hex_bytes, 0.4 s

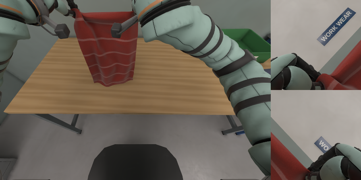R 2 125 373, -11 71 70, -10 -71 70, 0, tips 14 31 106, 18 42 106, 5 41 106. L -185 126 372, 10 71 70, -10 71 -70, 0, tips 14 -31 105, 19 -42 105, 5 -42 105. Base. Head 0 48. Camera 534, 0 84 55, 100 0 0

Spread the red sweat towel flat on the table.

800800800800800800FFF800800800800800800800800800800800800800800800FFF800800800800800800800800800800800800800800
